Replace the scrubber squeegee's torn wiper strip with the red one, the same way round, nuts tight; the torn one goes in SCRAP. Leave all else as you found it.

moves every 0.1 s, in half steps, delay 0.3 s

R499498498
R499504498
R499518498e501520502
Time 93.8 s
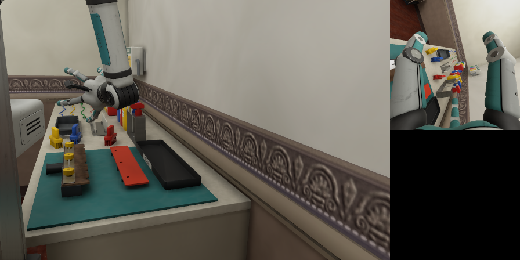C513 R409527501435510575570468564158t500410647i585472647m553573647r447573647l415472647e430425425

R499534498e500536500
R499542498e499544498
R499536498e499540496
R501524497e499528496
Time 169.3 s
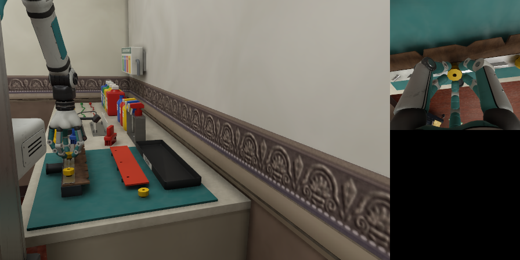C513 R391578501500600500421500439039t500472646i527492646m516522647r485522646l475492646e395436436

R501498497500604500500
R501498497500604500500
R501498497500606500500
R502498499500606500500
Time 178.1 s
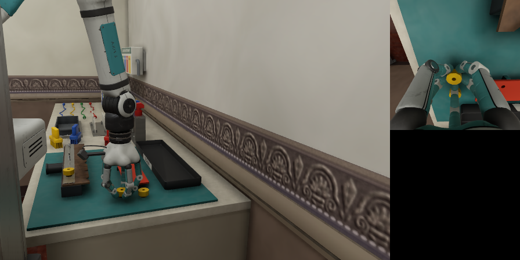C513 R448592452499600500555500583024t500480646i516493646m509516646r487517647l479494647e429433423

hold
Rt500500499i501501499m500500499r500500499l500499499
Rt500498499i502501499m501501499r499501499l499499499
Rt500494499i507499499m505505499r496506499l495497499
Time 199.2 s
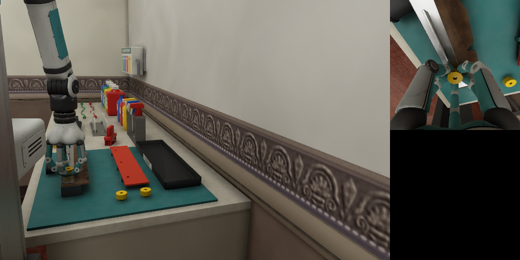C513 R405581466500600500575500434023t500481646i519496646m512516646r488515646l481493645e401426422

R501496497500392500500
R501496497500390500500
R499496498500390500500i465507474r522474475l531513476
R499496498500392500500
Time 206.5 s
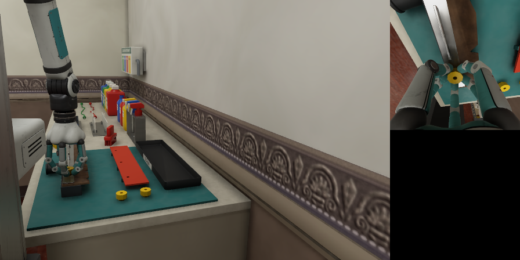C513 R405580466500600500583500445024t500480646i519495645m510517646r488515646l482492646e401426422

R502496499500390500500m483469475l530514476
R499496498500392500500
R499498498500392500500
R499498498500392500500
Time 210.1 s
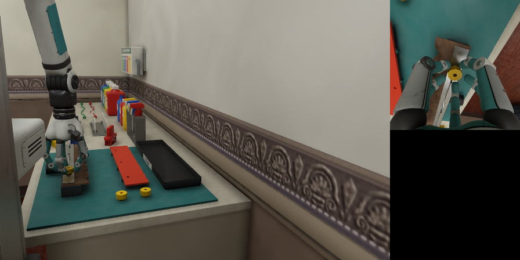C513 R405578466500600500411500547041t500471647i527491647m517523646r484524646l473491646e401425420

R501500497500606500500
R502498499500608500500
R502498499500608500500
R502498499500608500500
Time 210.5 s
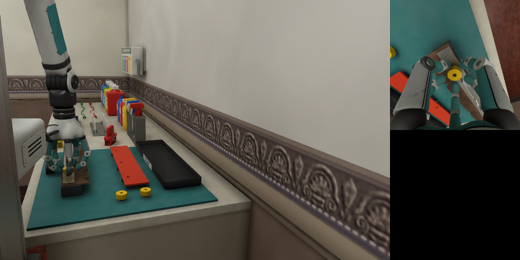C513 R405578466500600500470500596041t500471647i527491647m517523646r484524646l473491646e401425420

R501500497502608499500
R501498497502608499500
R501498497501608502500
R501498497501608502500
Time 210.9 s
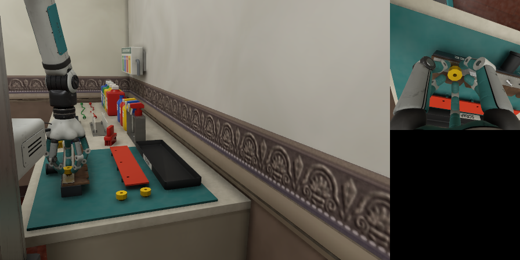C513 R405578466500600499548500588041t500471647i527491647m517523646r484524646l473491646e401425420

R502500499500608500500
R502498499500608500500
R501498497500608500500
R501498497500606500500
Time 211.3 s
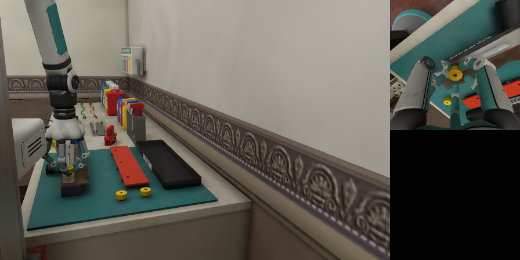C513 R405578466500600500593500537041t500471647i527491647m517523646r484524646l473491646e401424419

R499504498500580500500
R499510498500538500500t500501500i500501500m500501500r499500500l499500500
R501510497t500504500i497502500m498498500r501497500l503501500
R502506499t500505500i495502500m497497500r502496500l504501500
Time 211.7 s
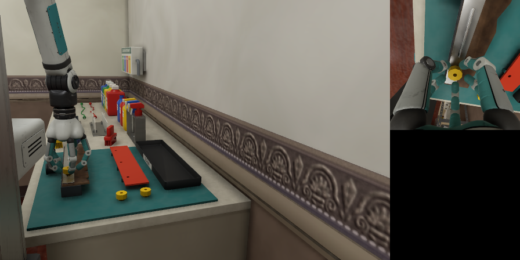C513 R405578466500600500592500460041t500471647i527491647m517523646r484524646l473491646e401424419

R502504499t500505500
Rt500505500i495501500m497497500r503496500l504501500
Rt500505500i495502500m498497500r503496500l504501500
Rt500505500i495502500m498497500r503496500l504501500
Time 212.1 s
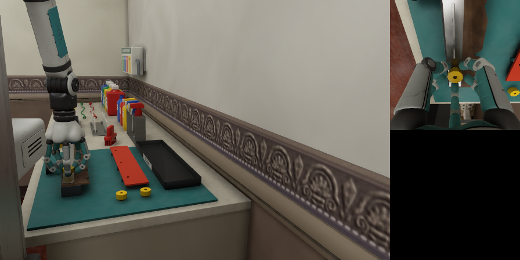C513 R405580466500600500584500445035t500475647i524492647m516521646r485521646l475492646e402426422

Rt500500499i499500500m498496500r503496500l504502500
R501498497500472500500t500502499i498501499m500499500r501499499l501500500
R501498497500430500500t500512493i483505490m491488492r509487491l514505492
R501498497500402500500t500522488i471509481m484478483r517478482l526509483
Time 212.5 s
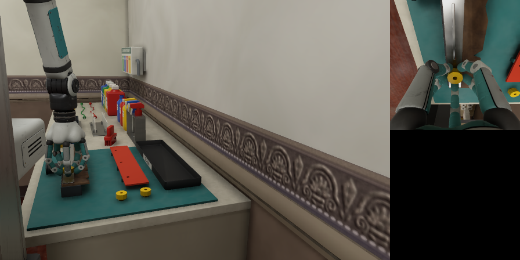C513 R405580466500600500584500446028t500479648i520494648m513519647r487518647l478493647e401426422

R501498497500394500500t500527483i464511473m480472475r521472475l533512475
R501496497500392500500i465510474m481473476l531512476
R502496499501392502500t500525484i466508474
R504496499501392502500r521473475
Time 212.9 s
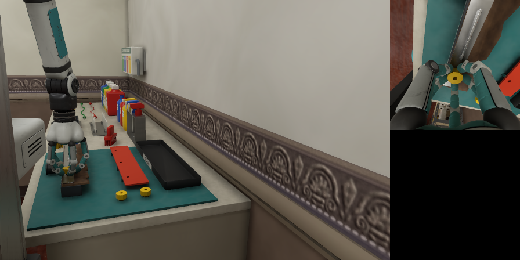C513 R405580466500600500600500495024t500481646i519495646m512517646r488516646l481492646e401426422

R502496499500392500500m481473477l530513477
R502496499500392500500
R502496499500392500500
R502496499502392499500
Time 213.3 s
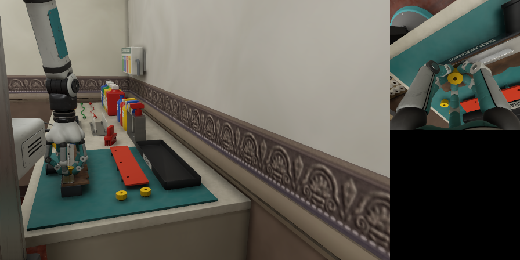C513 R405580466500600500580500560024t500482646i519496646m512517645r488516646l482493645e402426422

R502496499502392499500i465507474r522473475
R502496499500392500500
R500498500500392500500
R500498500500392500500
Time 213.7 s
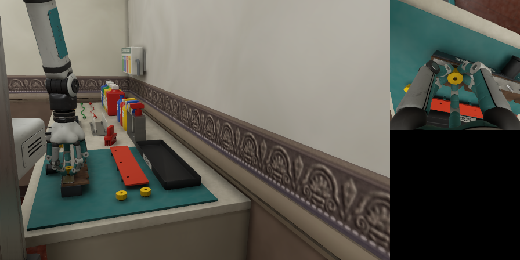C513 R405580466500600500504500600024t500482646i519496646m512517645r488516646l481493645e401426421

R500498500500392500500
R500498500500392500500i465507474m480474477l529514477
R499500498500392500500
R499500498500392500500
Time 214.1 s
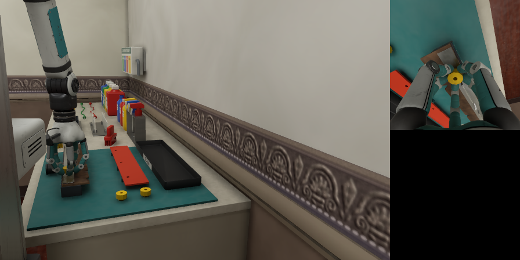C513 R405580466500600500431500573024t500482646i519495646m513517645r488516646l481493645e401426421

R499498498500392500500
R499498498500392500500
R499498498500392500500
R499500498500392500500
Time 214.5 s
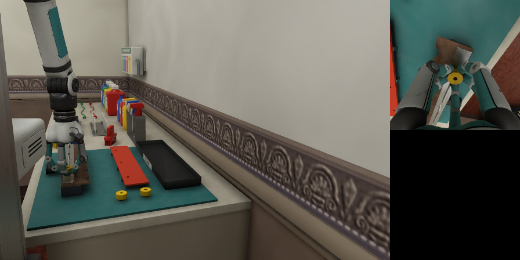C513 R405580466500600500400500502024t500482646i519495646m513516645r488517646l481494645e401426421

R499500498500392500500
R501498497500392500500
R500496496501412502500i465507474m478474476l529512477
R500494496501454502500
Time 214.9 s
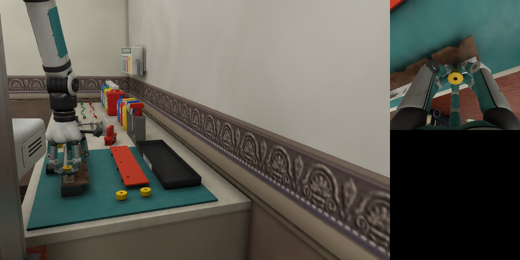C513 R405580466500600500428500430024t500482646i519495646m513516645r489517646l481494645e401426421

R501492497
hold
hold
hold
